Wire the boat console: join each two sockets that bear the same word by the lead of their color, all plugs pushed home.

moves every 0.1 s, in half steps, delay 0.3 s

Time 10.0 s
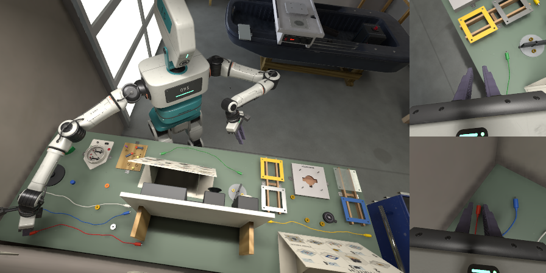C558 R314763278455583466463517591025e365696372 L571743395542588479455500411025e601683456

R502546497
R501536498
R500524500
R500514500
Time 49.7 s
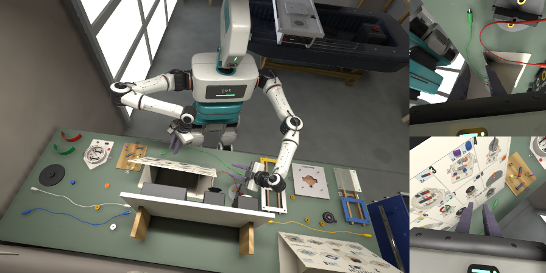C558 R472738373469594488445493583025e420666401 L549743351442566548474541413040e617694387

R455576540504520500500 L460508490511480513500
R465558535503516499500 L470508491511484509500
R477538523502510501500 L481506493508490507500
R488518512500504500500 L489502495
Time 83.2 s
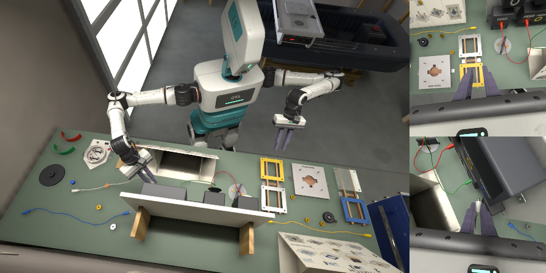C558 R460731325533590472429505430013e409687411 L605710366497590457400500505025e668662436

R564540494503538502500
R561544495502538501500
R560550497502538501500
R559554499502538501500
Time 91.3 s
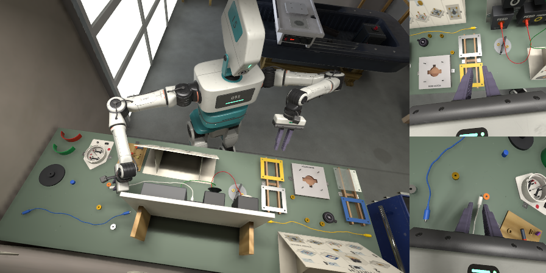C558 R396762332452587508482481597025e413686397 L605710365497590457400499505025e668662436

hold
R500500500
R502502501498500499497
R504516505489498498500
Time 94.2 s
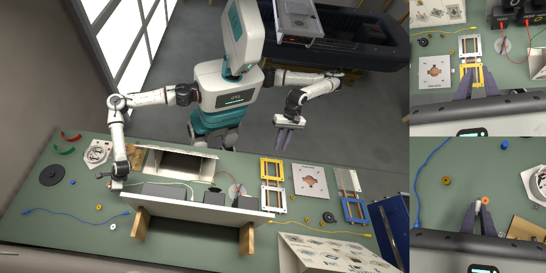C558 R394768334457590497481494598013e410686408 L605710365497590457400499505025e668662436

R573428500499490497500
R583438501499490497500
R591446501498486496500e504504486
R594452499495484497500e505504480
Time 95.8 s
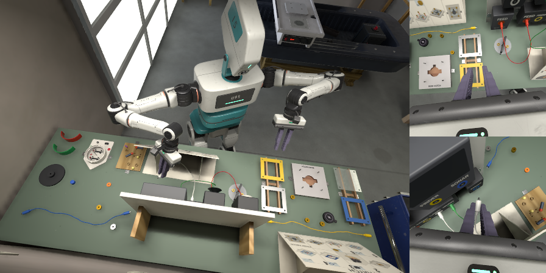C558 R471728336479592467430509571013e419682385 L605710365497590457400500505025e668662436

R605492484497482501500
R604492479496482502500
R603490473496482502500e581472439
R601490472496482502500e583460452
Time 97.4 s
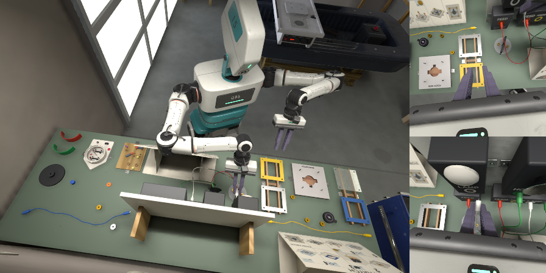C558 R557730315506588453402514515013e478675348 L606710366497590457400500505025e668662436

R500500500501500498500
hold
R499500497
R496500491
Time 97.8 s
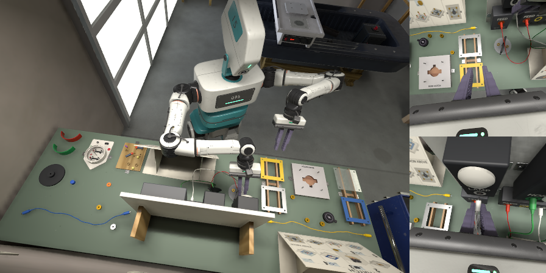C558 R559731314508588453402516512013e479676348 L605710366497590457400499505025e668662436

R495500485497500501500
R497500486
R497500489
R497500489
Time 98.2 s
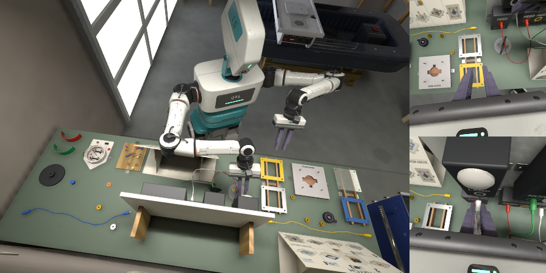C558 R559731313509588453402516512013e478676348 L606710366497590457400499505025e668662436

R497500486
R494500480
R492500474
hold
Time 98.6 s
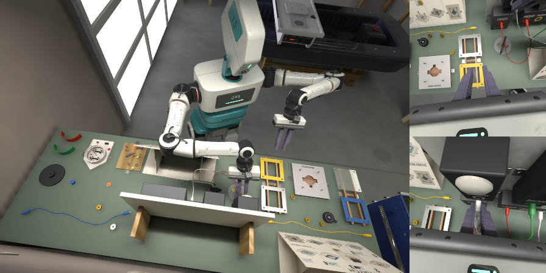C558 R559731311509588453402516511013e478676348 L606710366497590457400499505025e668662436

R492500479
hold
hold
R489500475
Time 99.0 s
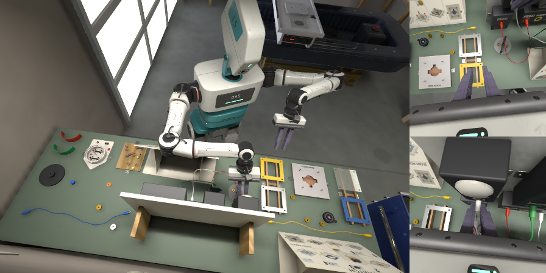C558 R559731310510588454402516510013e478676348 L606710366497590457400499505025e668662436

R488500469493504500500
R486500466
R486500468492504502500
R485500463
R483500459492506502500
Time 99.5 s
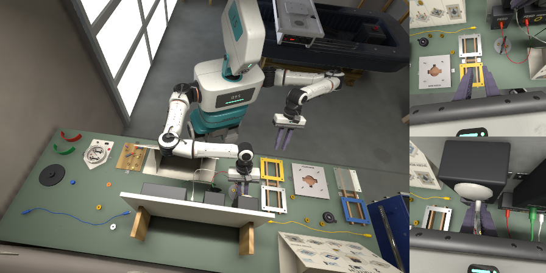C558 R559731309510588454402517510013e477677348 L606710366497590457400499505025e668662436

hold
hold
R481498451
R478498444
hold
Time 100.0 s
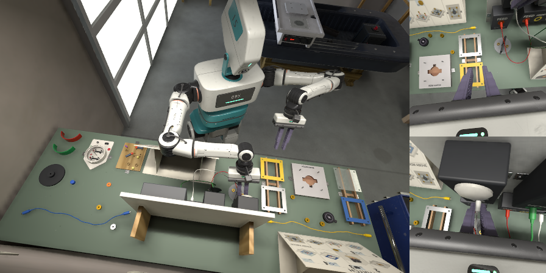C558 R559731309510588454402516510013e477677348 L606710366497590457400499505025e668662436

hold
R482500456
R487500471489506503500
R492500483492506502500
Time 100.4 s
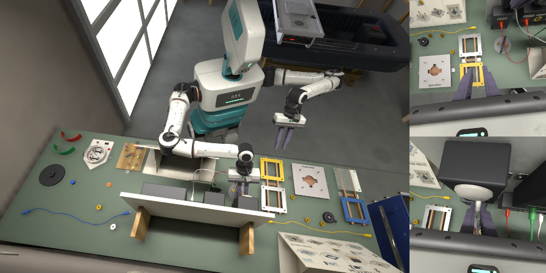C558 R559731309510589455402516510013e477677348 L606710367497590457400499505025e668662436

R496500495495504501512
R497500498497504501500
hold
hold
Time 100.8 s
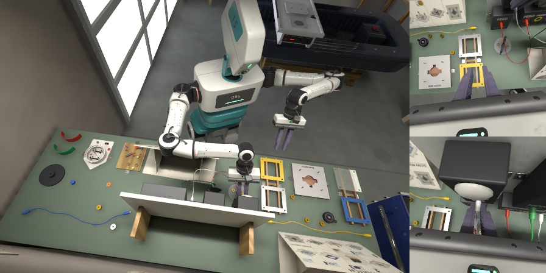C558 R559731309509588453402516511013e478677348 L606710365497590457400499506025e668662436

hold
hold
hold
hold
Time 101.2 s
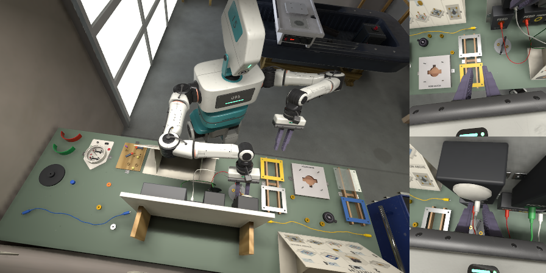C558 R558731309508588453402516512025e478677348 L605710365497590457400499506025e668662436

hold
R499492502
R499482506497500501500e496484502
R496466514496498500500
R493454519496498500500
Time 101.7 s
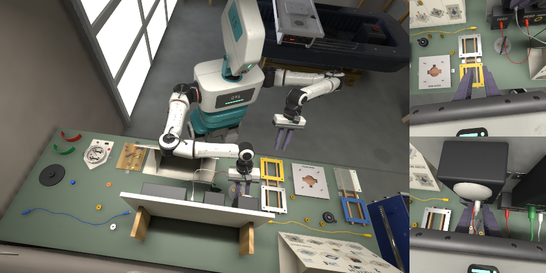C558 R558731309508588453402516512025e478676348 L605710365497590457400499505025e668662436

R485452528498496499500
R477456535499492497500
R449476534496486495500
R425498532492484493500
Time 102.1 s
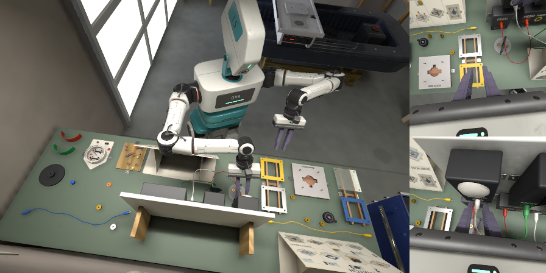C558 R557723312509586450402517510025e475671349 L605710366497590457400499505025e668662436

R411510523490482494500
R412512514489480495500
R418512509491480499500
R421512503492478502500
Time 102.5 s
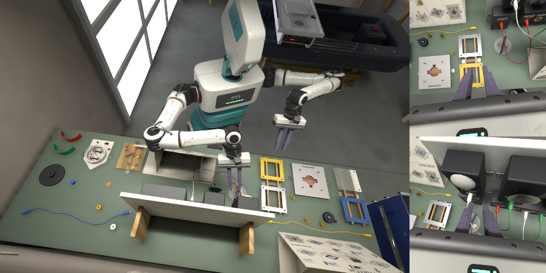C558 R544719319518583448402521499025e454674355 L605710366497590457400499506025e668662436

R422512502491476504500
R420512501491476504500
R417510499490474505500
R414512499489470507500
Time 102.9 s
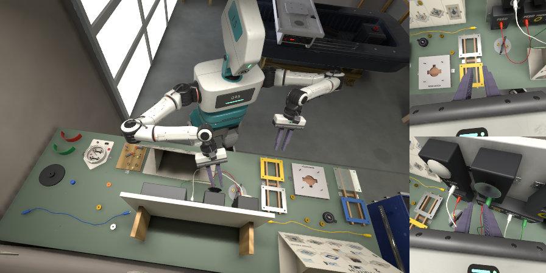C558 R526722321528579445404521481025e431680370 L606710365497590457400499506025e668662436

R415514502490470508500
R416514503492472509500
R420514505492472509500e471512590
R421514506492474509500e480514584
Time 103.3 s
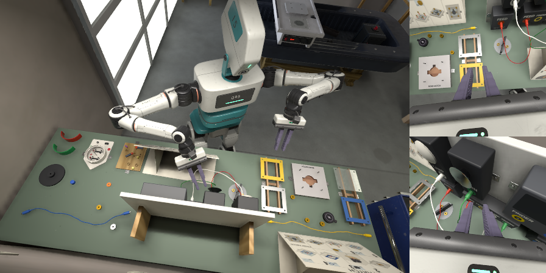C558 R507724321537575446410515459025e415684394 L605710365497590457400499506025e668662436

R422514509493476512500e486512573
R422516513494476513500e492512563
R420520517498476515500
R416520519500476516500
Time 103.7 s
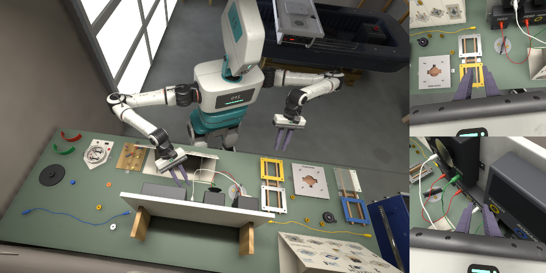C558 R489727322543575449419506441025e409687412 L605710366497590457400499505025e668663436

R412520522501476517500
R407518518503474518500
R403518514505470519500
R404518507506468520500e500504488
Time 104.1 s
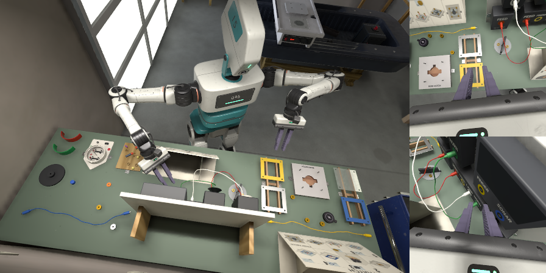C558 R471731326543578455431497428025e408689423 L605711365497590457400499505025e668662436

R409518499506466520500
R416520489506464520500
R420528477505462519500
R425536469503460518500
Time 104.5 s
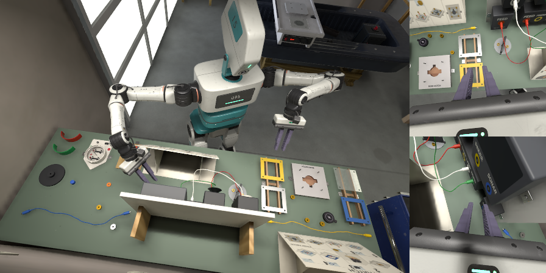C558 R450735328541585468450491414025e408689421 L605711366497590457400499505025e668662436

R432546459501458517500
R440556449499458518500
R451558447497462517500
R458558449496464514500
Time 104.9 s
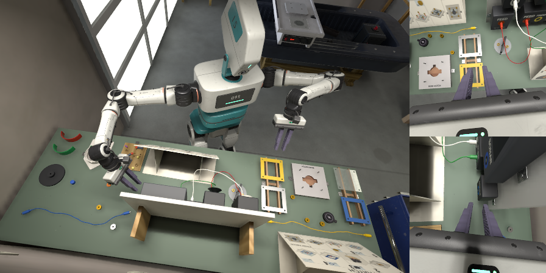C558 R432742322537591482479490403025e410686407 L605710366497590457400499505025e668662436

R462560447493464512500
R465560446491464511500
R472548457492472509500
R483532471493482508500
